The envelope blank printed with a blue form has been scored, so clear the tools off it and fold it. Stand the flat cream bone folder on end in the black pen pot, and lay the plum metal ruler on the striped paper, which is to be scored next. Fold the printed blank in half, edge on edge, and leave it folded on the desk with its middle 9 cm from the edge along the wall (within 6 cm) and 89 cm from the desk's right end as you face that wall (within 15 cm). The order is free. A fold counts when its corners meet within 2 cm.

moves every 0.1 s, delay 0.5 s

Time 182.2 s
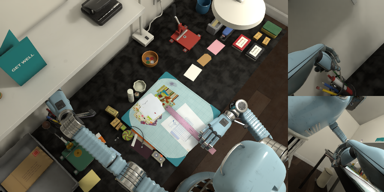C567 R573800315455579457443438446015t516573627i525604626m507605626r489602622l472604606e656805303 L407758358486598516557522421015t516427626i526395627m507395627r491437571l480439562e486747273

L552513493504511500500
L552513494505512500500
L551513494505511501500e515533481
L551514494505511501500e514531479
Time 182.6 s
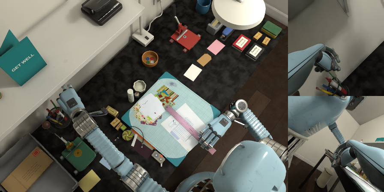C567 R573800315455579457443438446015t516573627i525604626m507605626r489602622l472604606e656805303 L425754357485597520554525419015t516427626i526395627m507395627r490437572l479439563e491766271

L552514493505512500500e513528477
L552515494505512500500e511526475
L552514494505512501500
R499500500t500503499i500496500m500496500l500497500 L500499500500500500500
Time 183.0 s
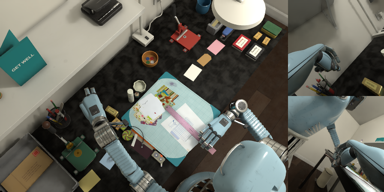C567 R573800315455579457443438445015t516573627i525604626m507605626r489602622l472604606e656804303 L448759354486595530540533414015t516427626i526395627m507395627r490437572l479439563e499783265

Rt500504498r500499500
Rt500505498i500496500l500497500 L501500500
R500500500t500505498i500497500m500497500l500498500
Ri499497500m500497500r500499500l500498500
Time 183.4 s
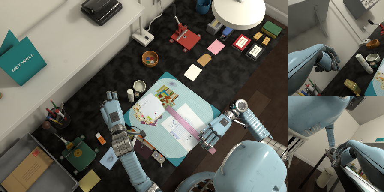C567 R573800315455579457443438446015t516573627i525604626m507605626r489602622l472604606e656804303 L464763353488593536530538412015t516427626i526395627m507395627r490437572l479439563e502790259

Rt501503499i499497500m500497500 L500500500e495499494
Rt501503500i500497500m500497500l500498500 Le482494481
Ri500497499r500499500 Le471488471
Rt500503499i500497499m500497499r500498499 Le469483469
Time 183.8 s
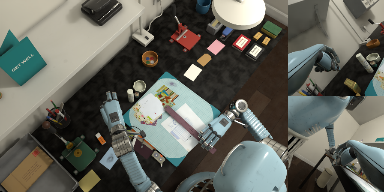C567 R573800315455579457443438445008t516577625i525600626m507602627r489601623l472600606e656804303 L464762352488592536530538413015t516427626i526395627m507395627r490437572l479439563e503790259

Rt500504499i499497499 L500500500e470479470
Rm500497499r500499500 Le472475471
Rt500504499i500497499 Le474471473
Ri500496499r500499500 Le477468475
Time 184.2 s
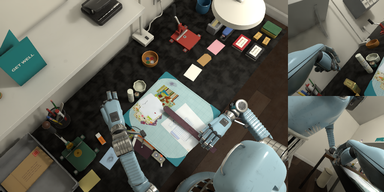C567 R573800315455579457443438446001t517580624i524597627m507599627r489600622l472598606e656804303 L464762353488593536530538413015t516427626i526395627m507395627r490437572l479439563e495787253

Rt500504498 Le479466477
Rt500505498m499497499 Le481465480
Ri499496499r500498500 Le484464483
Le489469487
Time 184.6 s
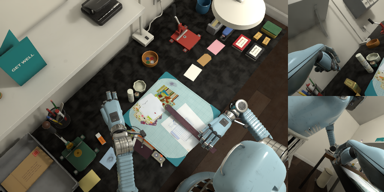C567 R573800315455579457443438446000t517581625i524596626m507598626r489599622l472598606e656804303 L464762353487593536530538413015t516427626i526395627m507395627r490437572l479439563e483776240

Rt501506498i499495499m500497499
Rt501506497
Rt501507497m500496499r500498500 L500501500
Ri499494498
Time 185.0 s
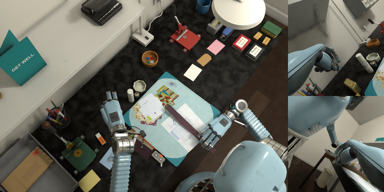C567 R573800315455579457443438446000t516582625i524595626m506598626r489599622l472598606e656804303 L464763353488592536530538413015t516427626i526395627m507395627r490437572l479439563e474761232

hold
R500500500t501508497r500498499l501499500
R500499500t501509496i499494498
Ri499493498l500499500
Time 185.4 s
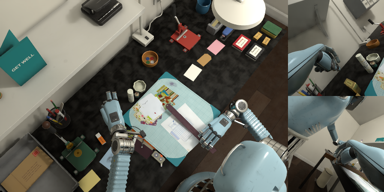C567 R573800315455579457443438445000t516582625i524595626m506597626r489598622l472598606e656804303 L464762353488592536530538413015t516427626i526395627m507395627r490437572l479439563e473757231

R500499500
R500498500m500496498r500498500
hold
R500499500t500508496
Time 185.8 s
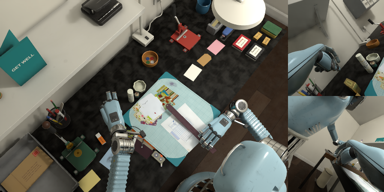C567 R573800315455579457443438445000t516582625i524595626m506597626r489598622l472597606e656804303 L464762353488592536530538413015t516427626i526395627m507395627r490437572l479439563e473757231

R500499500
hold
R500499499
hold
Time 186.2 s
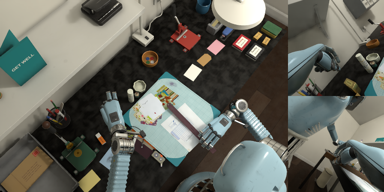C567 R573799315455579457443438446000t517583624i524595626m506596626r489597622l472597606e656804303 L464762353488592536530538413015t516427626i526395627m507395627r490437572l479439563e473757231

hold
hold
R501496500 L501495499
R501489500e505488503 L501487499501500500500e506501503
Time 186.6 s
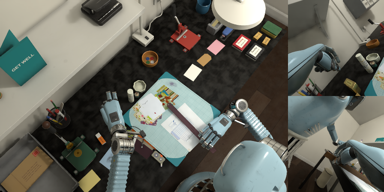C567 R573799315456579457443438446000t516583624i524595626m506596626r489596622l472597606e656804303 L464762353488592536530538413015t516427626i526395627m507395627r490437572l479439563e473757231

R500481500501500501500e507479504 L501479499e512500505
R501479499e505477504 L501477499e513496506
R500482500e504479502 L500484500e512496506
R500489500e503485502 L499492501e511500506
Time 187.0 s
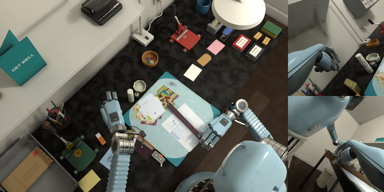C567 R573798315456579457443438446000t516583624i524595626m506596626r489596622l472597606e656804304 L464762353488592536530538413015t516427626i526395627m507395627r490437572l479439563e473756231

L500499501e507506505
R500500500500500500500 L499502500499500500500e503506503
hold
R500498500500500500500t500507497i499492497r500498499
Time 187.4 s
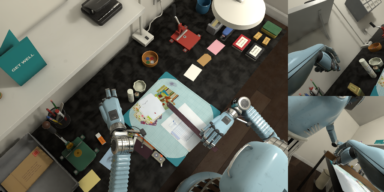C567 R573790315455579458444438445000t516583624i524595626m506596626r489596622l472597606e659794305 L464753352488592537530539413015t516427626i526395627m507395627r490437572l479439563e478755233

L501499500
R499498503501500501500 L504501500501501500500
R496493511503500503500 L512506498502503500500
R492490522504499503500i498493497 L519510497502505501500
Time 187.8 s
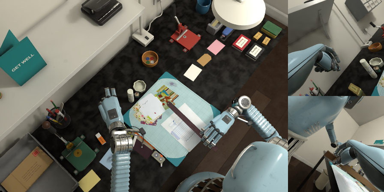C567 R573789315455579457443438445000t516583624i524595626m506596626r489596622l472597606e659793305 L464753353488593536530538412015t516427626i526395627m507395627r490437572l479439563e480757234

R487494534503496502500r500499500 L523512497502507501500
R484498542502494500500 L524513498503508500500
R482499545502494499500 L524514497503507500500
R481499545503495499500 L525513496502507500500
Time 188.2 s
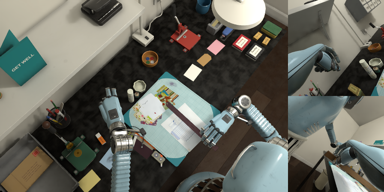C567 R572788317454579459445438444000t516582625i525594626m506595625r489595621l472597606e658793308 L466754352489592538528539412015t516427626i526395627m507395627r490437572l479439563e481758233

R481499545503494499500r500499500e470481546 L525512497502507500500
R482499545503494498500e473473548 L524513497503507500500
R482499545503495498500e473467546 L524514497503507500500
R483500542503495499500r500498499e471466540 L524513497502507500500
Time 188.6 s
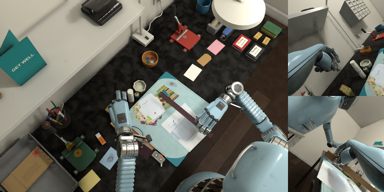C567 R565786335456579457450439438000t516582625i524594626m506595625r489595622l472597606e647791327 L477759351492590542518543412015t516427626i526395627m507395627r490437572l479439563e483764229

R486502534503496499500e473470531 L524512497502508501500
R490506525503497498500e476479520 L523513497502507500500
R494509515502499498500r500499500e482489510 L520510497502506500500
R497512507500500498500e490495504 L516508498502505500500
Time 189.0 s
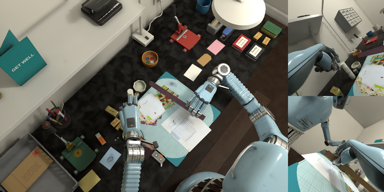C567 R558786355462581456455442432000t516582625i524594626m506595625r489595622l472597606e634780348 L488765350496588547509547412015t516427626i526395627m507395627r490437572l479439563e486769225

R499514502500500498500e496496503 L508504499
R500514501500500498500e499497502
R500513500500500498500e498499501
R500511500500500498500t501505498i500496498m500499499
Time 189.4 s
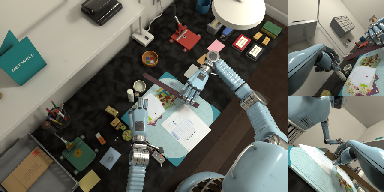C567 R553788367466583455458444429000t516582625i524594626m506595625r489594621l472597606e622771358 L498771349500587550499550413015t516427626i526395627m507395627r490437572l479439563e488772222

Rt500501500i500499500m500499500r500499500
R500501500500500500500t500499501i500502500m500502500r500502500l500502500
Rt499495500i500504500m500504500r500504500l500504500
Rt500494500i500511500m500512500r500511500l500511500
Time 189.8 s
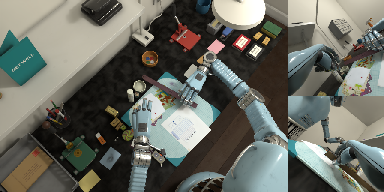C567 R553795368468583454456444429000t516582625i524594626m506595625r489595622l472597606e621769359 L500772349502586551497551414015t516427626i526395627m507395627r490437572l479439563e488773222

Rt501486501i501517501m500515501r500518500l499518500
Rt501481500i500515501m500513501l500516500
Rt502486500i500508501r500509500
R501502500t502491500m500503501
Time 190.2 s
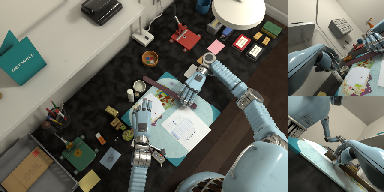C567 R553796368469583454456444429001t516579626i524597626m506597625r489596622l472599606e620769359 L500772349502586550497550414015t516427626i526395627m507395627r490437572l479439563e488773222

Rt501493501
Rt501496502
Rt500495501
L500499500
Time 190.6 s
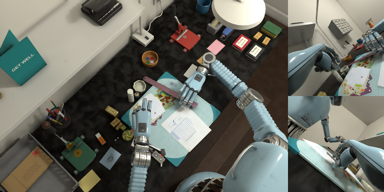C567 R553795368469583454456444429029t517568624i524614627m506613626r489614622l472617607e620769359 L500772348502586551497551414015t516427626i526395627m507395627r490437572l479439563e488773222

Rt500495501
hold
hold
hold
Rt499495502
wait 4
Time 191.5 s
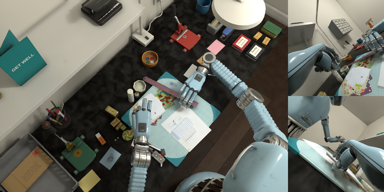C567 R553795368469583454456445429031t518567623i524615627m506614627r489615622l472618607e620769359 L500772348502586551497551414015t516427626i526395627m507395627r490437572l479439563e488773222

Rt499495501
L500500500
hold
hold
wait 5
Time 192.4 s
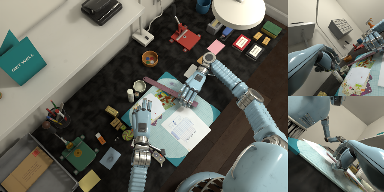C567 R553795368469583454456445429031t518567623i524615627m506614627r489615622l472618607e620769359 L500772348502586551497551414015t516427626i526395627m507395627r490437572l479439563e488773222

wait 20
R501502501
R502502502
R503501504
R503500505
R504498507
R505496508
R505494508
R504489507t500498502
R504484506t499497503
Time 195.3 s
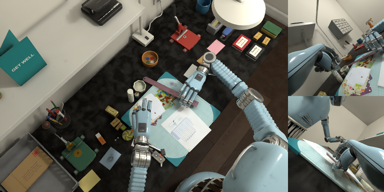C567 R554795369469583454456444429031t517566623i524615627m506614627r489615622l472618607e619768359 L500772348502586550497551414015t516427626i526395627m507395627r490437572l479439563e488773222

R503480505
R502478503t500500499
R501479501t501503498
R501484500t500505499
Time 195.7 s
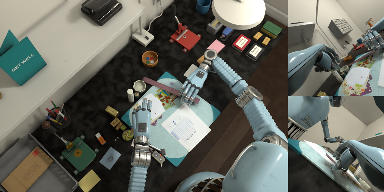C567 R556793373469583454456444430035t517563624i524615627m506614627r489615622l472618607e618766361 L500772349502586550497550414015t516427626i526395627m507395627r490437572l479439563e488773222

R501490500
hold
hold
hold
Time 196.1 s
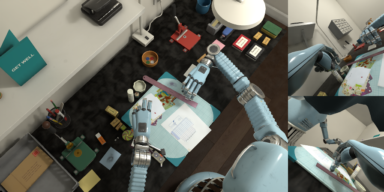C567 R557784375469583454456445429039t516559628i524615627m506614627r489615622l472618607e620763363 L500772349502586551497551414015t516427626i526395627m507395627r490437572l479439563e488773222

Rt502501500i501502501m500501500
Rt525511497i502520502m500512504r500504502
Rt548532482i503552494m500539508r499525505l498508500
Rt550550461i503573473m499574492r497553499l493526498
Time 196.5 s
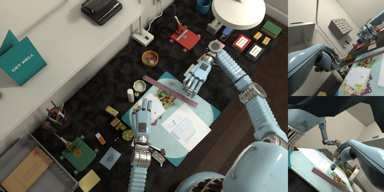C567 R557781375469583454456445429034t516563627i524615627m506614627r489615622l472618607e621762363 L500772348502586550497550414015t516427626i526395627m507395627r490437572l479439563e488773222

Rt524557446i502563460m498585461r493573475l488542488
Rt497544452m498554465r493560463l488541477
R500499500t485525473i501512484m499521478r495532471l492525480
Rt487511490i500503494m500508489r498512485l496511487
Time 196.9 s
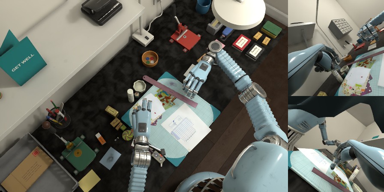C567 R557781375469583454456445429039t533570626i526629630m506622631r489618624l472618607e621762363 L500772348502586550497550414015t516427626i526395627m507395627r490437572l479439563e488773222

Rt492505497r499504494l498507490
Ri500501498 Lt500501500i500499500
Lt500509503i500489503m500495502r500499503l501501501
Lt499527504i500476503m500480503r499493522l502501514
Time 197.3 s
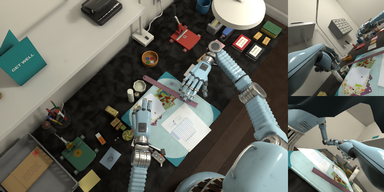C567 R557781375469583454456444429057t568633566i529702591m505712600r482699597l459666590e621762363 L500772348502586550497550414015t516427626i526395627m507395627r490437572l479439563e488773222

Lt500536502i499462501m500471502r496461549l500487542
Lt500538498i499463497m500467500r496425547l495445553
Lm499471496r499425525l490412526
Lt500514497i500490497m499479497r502454502l491427499
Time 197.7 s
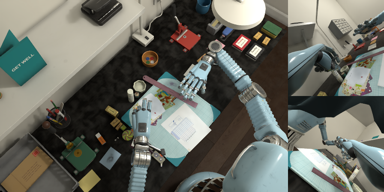C567 R557781375469583454456445429054t558640561i529704587m505718592r480706588l456675577e621762363 L500772348502586550497550414016t516427626i526394628m507395627r490437572l479439563e488773222

Lt501504499i500497499m500489498r502481496l497462484
Lt501503499r501488497l501488491
Lr500491498l502493494
Lt500501499
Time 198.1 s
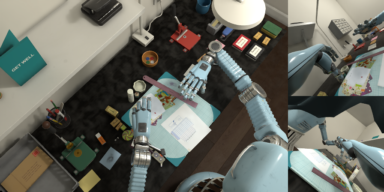C567 R557781375469583454456445429054t557641561i529704587m505718592r480706588l456676577e621762363 L500772349502586550497551414096t516468629i525350629m507360630r486382627l475405619e488773222

hold
R503501499501501499500 L503501504t500493501i500511500m500511500r500510500l500504502
R509504499503502497500 L508504514499501500500t500490501i500505501m500501500r500506500l500503502
R516508499506504495500 L513508525499502500500t500494502m500501500r500505500l500503501
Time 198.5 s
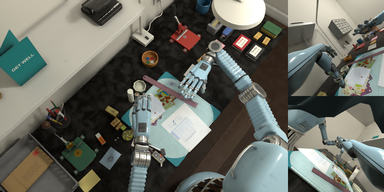C567 R557781375469583454456445429054t557641561i529704587m505718592r480706588l456676577e621762363 L500772349502586550497551414108t516477627i525345627m507345627r489347623l472348607e488773222

R522512498508505493500 L518511535499503500500t500500499i500503500m500504500r500503500l499500498
R527513497509506492500e542495493 L521512541498503501500t499499501i500504500m500504500r500504500l499500497
R529514497510507492500 L522513544498503501500t500496500i500504500m500505500r500504500
R529514497511507492500 L522513542499503500500t500494501i500501500m500501500l500501498
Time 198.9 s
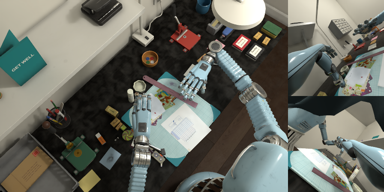C567 R558781374470584455454446429054t557641561i529704587m505718592r480706588l456676577e624763362 L501772350502586550497550414106t517474627i525351627m507351627r489350623l473349607e489773225

R529515497511506491500 L519511537499503500500t500491502i499505501m500503500
R528514497510506491500 L514511528t500501500i500502500m500503500
R526514498509506492500 L509513516500501501500t499500500m500501500
R522512498508505493500 L504515507t500496500i500504500m500503500
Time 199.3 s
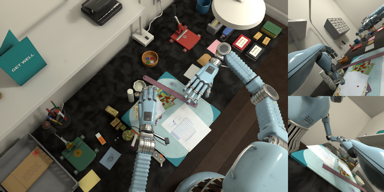C567 R569787374477592469443462427054t557641561i529704587m505718592r480706588l456676577e642761359 L509778366504588547493548412099t516470628i525354628m507353627r489355623l473353607e493774243

R516508498505503495500 L500515502t500500499i500499500m500501500
R510504498503502497500 L500512500t500498499i500502500m500502500
R504501499 L500506499t500502498i500497499m500499500
L500501499t500501498
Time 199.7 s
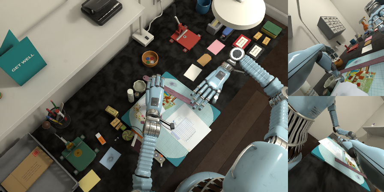C567 R582794374489599487431483429054t557641561i529704587m505718592r480706588l456676577e658757353 L517784381506589545489546412092t516465629i525358628m507356627r489356623l473354606e497773255

hold
R500500500
L500501500
L500504500
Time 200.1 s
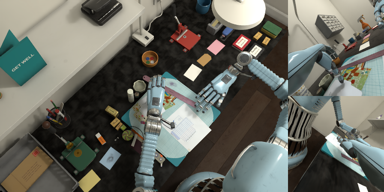C567 R588797373495600495427493432054t557641561i529704587m505718592r480706588l456676577e663754350 L518789382505589546489546412089t516464628i525359628m507358627r489356623l473353606e499775255

L500504499
hold
hold
L500501500
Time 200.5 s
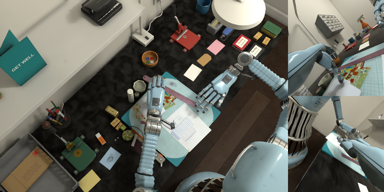C567 R588798374495600495427493432054t557641561i529704587m505718592r480706588l456676577e663755350 L518789382505589546489546412091t516464627i525357627m507357627r489356623l473353606e499775255

L498501499
L494501497
L491500495
L490500494
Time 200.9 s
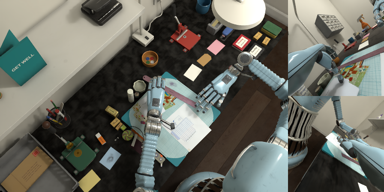C567 R588798374495600495427493432054t557641561i529704587m505718592r480706588l456676577e663755350 L518791382505589546489546412091t516464627i525357627m507357627r489356623l473353606e499775254

L490501495
L491502495
L492502496
Lt500502500
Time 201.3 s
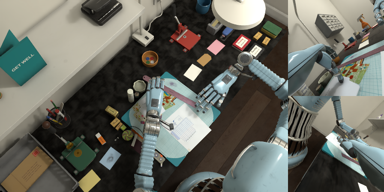C567 R588798374495600495427493432054t557641561i529704587m505718592r480706588l456676577e663755350 L515791381505589546489546412091t516464627i525357627m507357627r489356623l473353606e498775253

hold
Lt500503500
hold
L501499499
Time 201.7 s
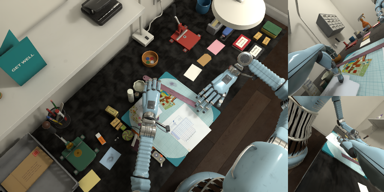C567 R588797374495600495427493432054t557641561i529704587m505718592r480706588l456676577e663755350 L512791379505589546489546412090t516464627i525357627m507357627r489356623l473353606e495772251

L503493500t501502499
L510490504
L522494509t500499500
L528499512
L525501511
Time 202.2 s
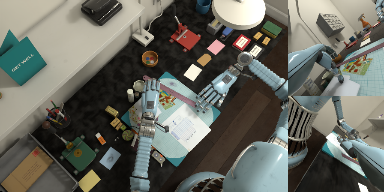C567 R588798374495600495427493432054t557641561i529704587m505718592r480706588l456676577e663755350 L511791379505589546489546412092t516465627i525357627m507357627r489356623l473353606e494772251

L517504506
L507508502
L502508500
L500504500
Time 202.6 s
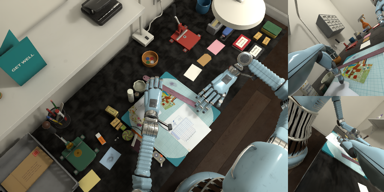C567 R588798374495600495427493432054t557641561i529704587m505718592r480706588l456676577e663755350 L518789381505589545489546412093t517466627i525357627m507357627r489356623l473353606e500776255

L498502500
L494502500
L490502499
L489502499
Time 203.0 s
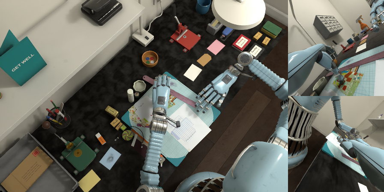C567 R588798374495600495427493432054t557641561i529704587m505718592r480706588l456676577e663755350 L524791384505589546489546412092t516466627i525357627m507357627r489356623l473353606e504778257

L490502499
L490502499
R498502497 L491501499
R493507492 L495498499
